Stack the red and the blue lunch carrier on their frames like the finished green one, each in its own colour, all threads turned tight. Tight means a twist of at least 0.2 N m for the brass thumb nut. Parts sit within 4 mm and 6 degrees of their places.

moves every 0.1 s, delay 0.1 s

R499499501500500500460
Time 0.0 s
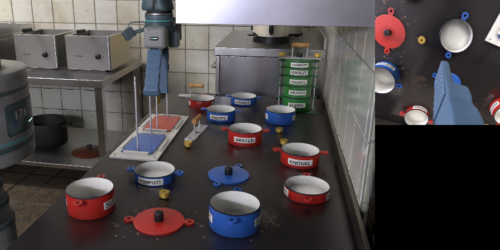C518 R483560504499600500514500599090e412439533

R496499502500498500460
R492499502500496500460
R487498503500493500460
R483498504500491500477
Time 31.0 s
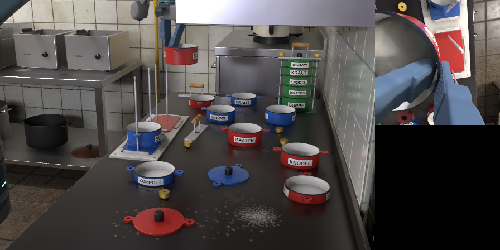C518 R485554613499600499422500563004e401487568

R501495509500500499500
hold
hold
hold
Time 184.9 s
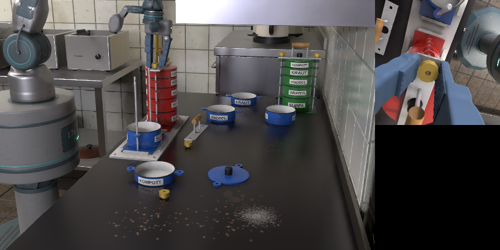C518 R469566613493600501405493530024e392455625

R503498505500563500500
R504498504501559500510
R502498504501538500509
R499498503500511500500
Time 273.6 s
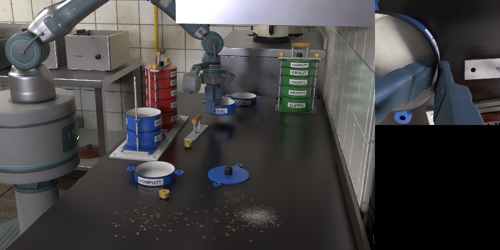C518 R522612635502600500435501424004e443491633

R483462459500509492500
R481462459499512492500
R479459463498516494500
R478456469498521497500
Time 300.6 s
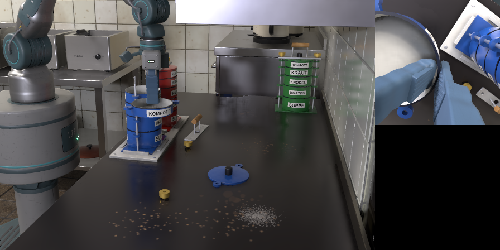C518 R474577544499600500491499600004e408468595

R477457525500470501500
R476464529500470500500
R475473532500471500500
R475485533500473500500
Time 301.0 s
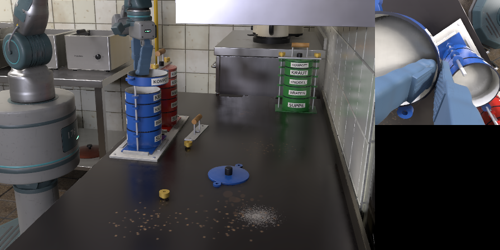C518 R465560554498600500450499587004e395459606

R477495531500476500500
R482501525500482500500
R487502518500488500500
R494501509500494500500
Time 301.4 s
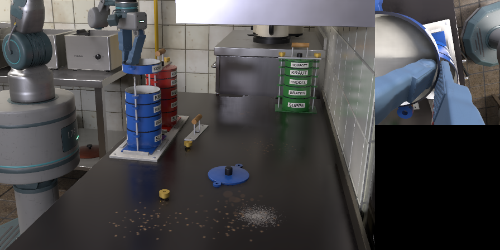C518 R456557566499600499424500565004e384454614

hold
R499499501
hold
R499498502
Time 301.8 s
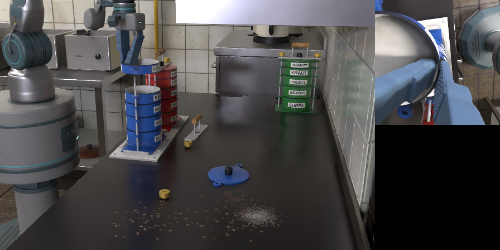C518 R455558568499600500420499561004e383453616

R499498509
R499498517
R498498527
R498499533
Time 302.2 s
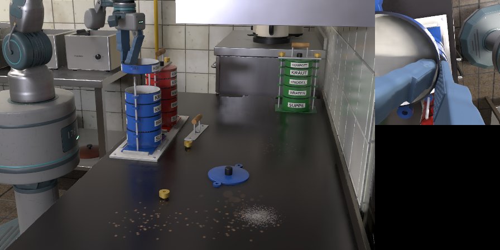C518 R454558572499600499421499561004e382453617

R497503532
R498508526
R499513516
R499516509
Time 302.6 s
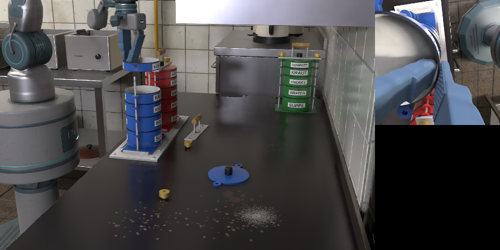C518 R454560583499600499421500561004e379452621

R499514503
R499510501
R499507500
R499506500
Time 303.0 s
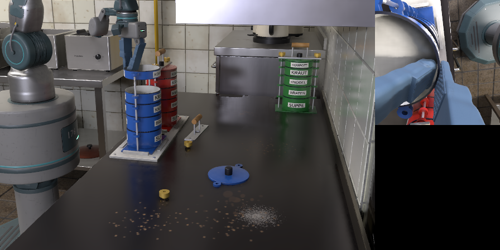C518 R454566586499600499421499561004e381452620

R499504500
hold
hold
hold
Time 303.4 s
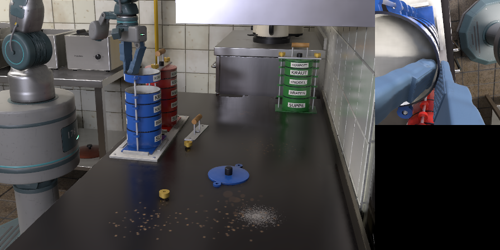C518 R454568585499600499421499561004e382453620

R499506501
R499514501
R499516501
R500512500
R499508500
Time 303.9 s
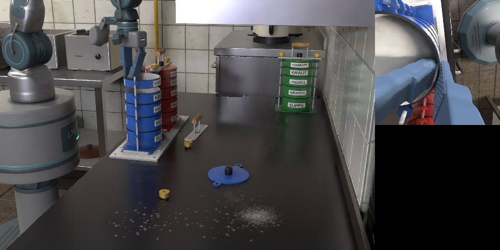C518 R454573586499600500421499561004e385453619

R499505500
hold
hold
hold
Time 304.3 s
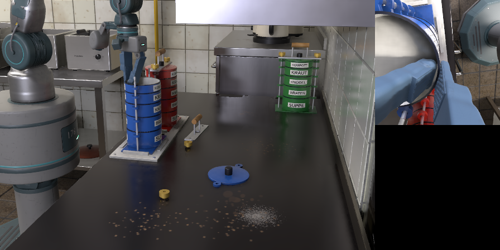C518 R454576586499600500420499561004e386454618

hold
R499500501500500500512
hold
hold
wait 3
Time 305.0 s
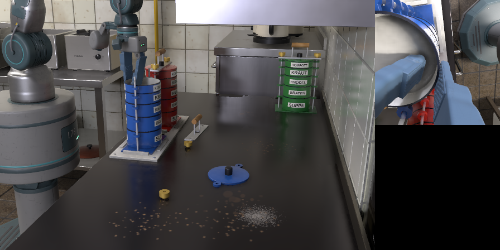C518 R454576586499600500421499561018e386454618

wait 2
R498492502
R497483502500500500522
R499474501
R503470496
R512472486501498499500
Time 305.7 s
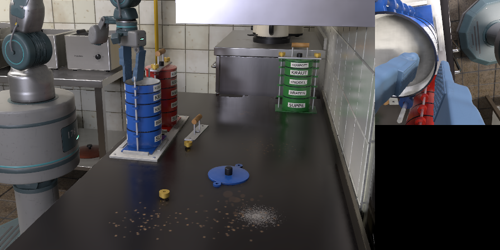C518 R453570586499600500421499561037e383453620

R521478476501496498500
R530488466501495498500
R535496461501494497500
R534505458502494497500
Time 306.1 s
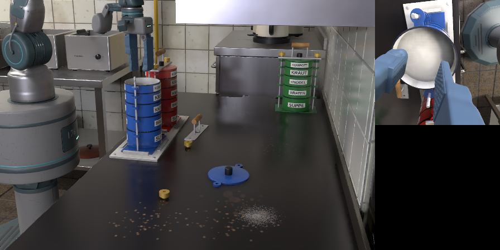C518 R461561577501600501418500557040e386454616

R531512457502494496500
R527521458501494497500
R523529461500494497500
R520536464500494497500
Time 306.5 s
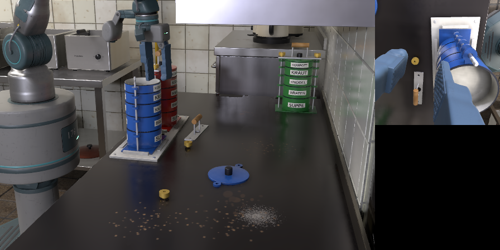C518 R474566559504600505413501550040e400461604

R518539466501494497500
R518541468501495497500
R519542470500495498500
R522543474499496499500
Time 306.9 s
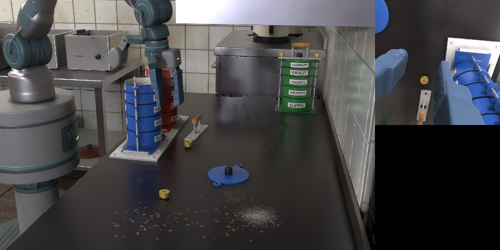C518 R483582544507600507409503542040e412472591

R526542476499496500500
R530540478499496500500
R534537480498496501500
R538532482498496502500
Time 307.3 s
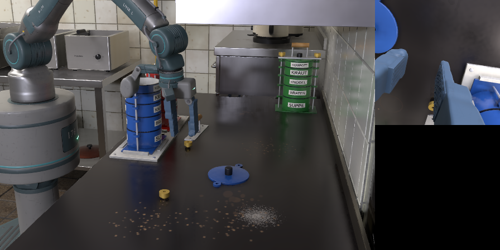C518 R493599533506600508407502536040e424488580

R540527484498497502500
R538518486497497502500
R535509489497497502500
R531497492497497502500
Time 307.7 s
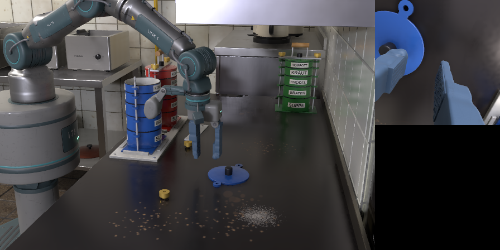C518 R508611526501600506405499532040e437510574

R526490494496498501500
R520487497496498500500
R515491500496498499500
R507501500
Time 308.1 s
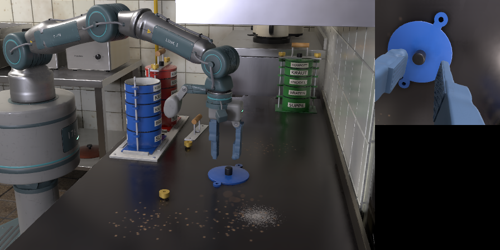C518 R520609523499600502404498528040e444525574

R502508501
R499507501
R499502501
hold
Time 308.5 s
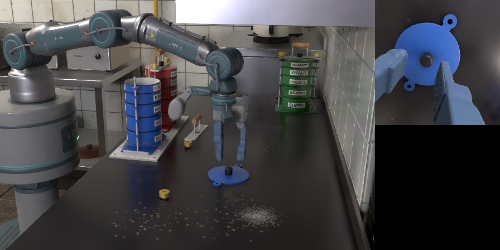C518 R522611522499600500404499527040e445529575

hold
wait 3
R498498502
hold
hold
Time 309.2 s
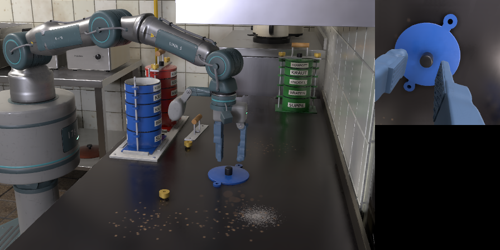C518 R522611522499600500404499527040e445528575

hold
R499507501
R499515502
R499518502
R501514501500501500500
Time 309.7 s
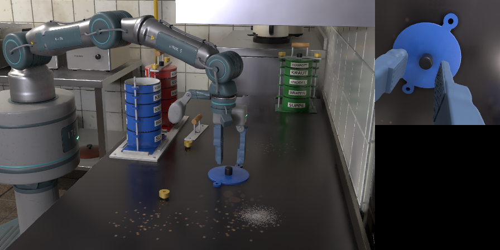C518 R522615522499600500404499527040e445530574

R502509500
R502507500500500500500
R502504500
R501503501
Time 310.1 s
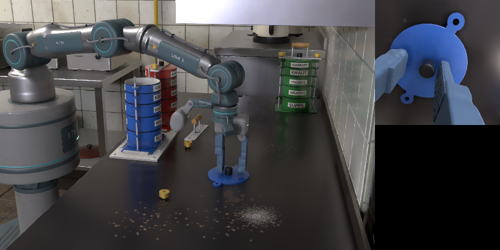C518 R523620522499600500404499528040e446536574

R500501501
hold
hold
R498498502500500500460
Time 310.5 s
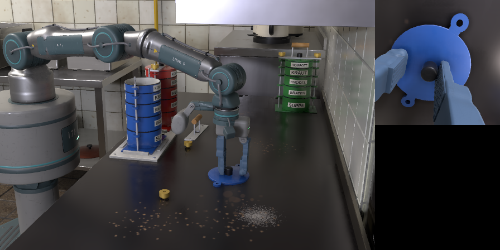C518 R524621522499600500404499528040e447539574

hold
hold
R499499501
hold
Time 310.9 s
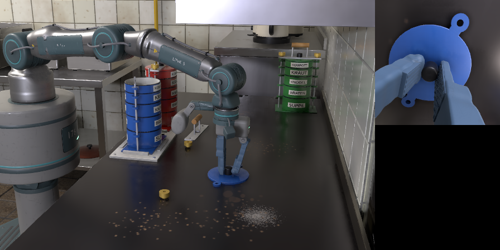C518 R524621522499600500404499528019e447539574

hold
hold
R498491501
R498483502
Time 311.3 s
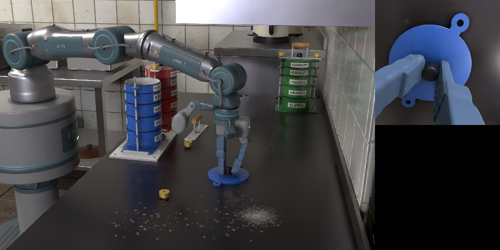C518 R524621522498600500404498528019e447540574

R496480502500500499500
R491485504500499498500
R485491506
R480492509499498497500
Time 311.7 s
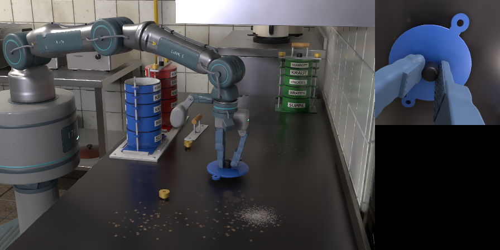C518 R523616522500600500404500527019e445531574

R476493511499498497500
R472490512499498496500
R469485515500497496500
R466479518500496496500
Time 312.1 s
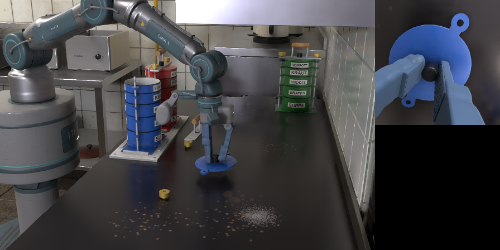C518 R514613526505600499403505525019e439510577

R464471521499496497500
R463466523499496498500
R466461524500496499500
R470458524500495499500
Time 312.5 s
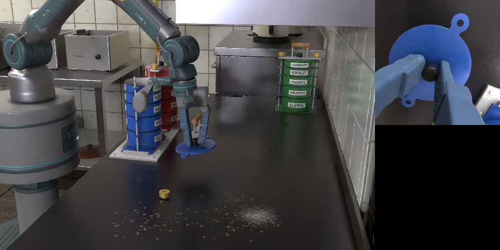C518 R500603534511599498402511519019e427488583

R475454523500495501500
R479451523500495502500
R484449523501496504500
R486449523501496504500
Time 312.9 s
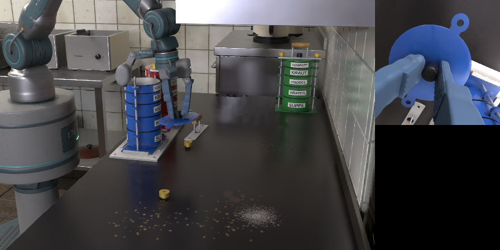C518 R489585544511599498401511512019e415473592

R487450525500495505500
R485453528500495505500
R480459534500494506500
R475467538501494505500
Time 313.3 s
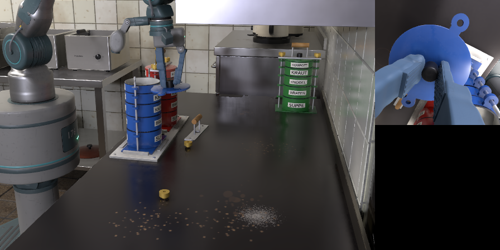C518 R484566554505600499400505506019e406464602

R473478538501495505500
R474486534501496504500
R479493526500497504500
R485495518500498503500
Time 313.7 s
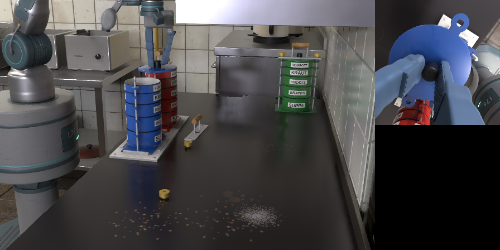C518 R474556568499600499400499499019e396458611

R492498510
hold
hold
hold
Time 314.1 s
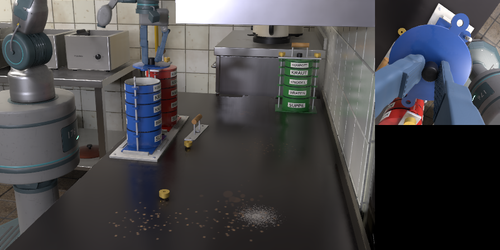C518 R470555573497600499400497497019e393456614

hold
hold
R500498500
hold
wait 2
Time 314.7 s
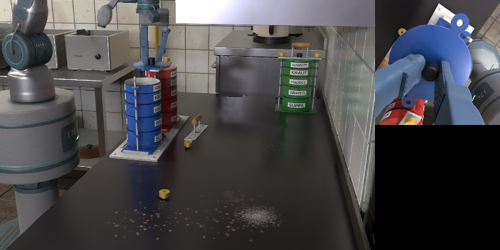C518 R470555573496600499400496497019e393456614

R494499503
R489499506
R484500509
R482502509
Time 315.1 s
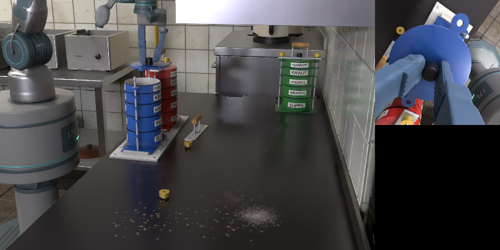C518 R467555574497600499400497497019e392456614

R485505507
R490507505
R496509503
R498508502
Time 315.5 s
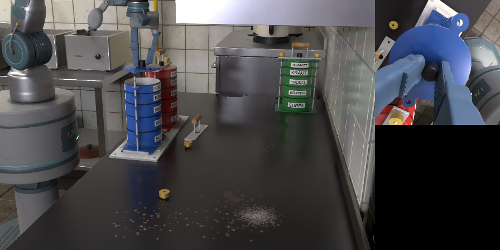C518 R462558577497600499400497497019e388454616

R499508501
R499507501499500499500
hold
R499500501
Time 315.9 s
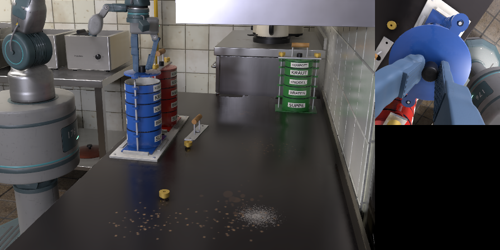C518 R462562577497600499400497497019e389455616

hold
hold
R499506500
R499513500
R499514500
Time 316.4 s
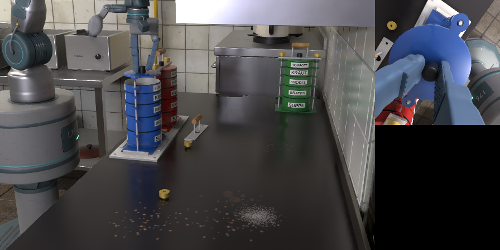C518 R462563577497600499400497497019e389455616

R499509501
hold
hold
hold
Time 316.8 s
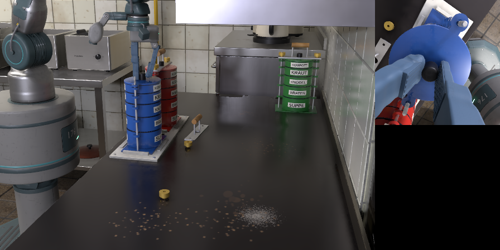C518 R462568577497600499400497497019e391455615

R499499501500500500514
hold
hold
hold
hold
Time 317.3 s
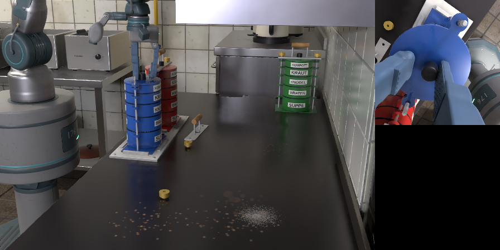C518 R462568577497600499400497497033e391455615

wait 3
R498491500
R497482500500500500507
R499474502500504500500
R503473504500509500500
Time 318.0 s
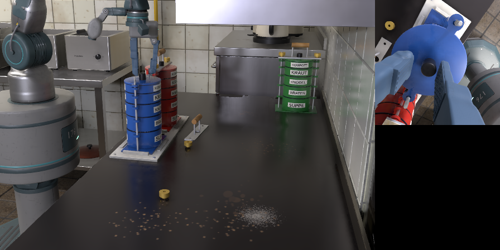C518 R462563577497600499400497497033e389455616

R510480507499517501500
R514490510499523502500
R518500512499529503500
R519504513499532503500
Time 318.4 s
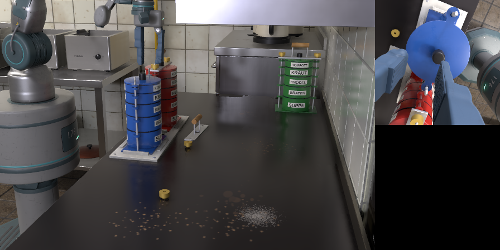C518 R466557580495600498403495523040e389455617

R520507514500533502500
R519508513500533502500
R519509513500533502500
R518510513501533502500
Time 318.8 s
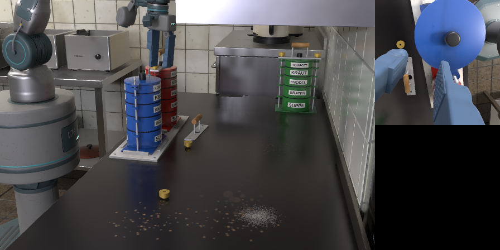C518 R475560585490600501425492565040e398458615

R518511513501533502500
R518511512501533502500
R517512512502533501500
R515512513502533501500
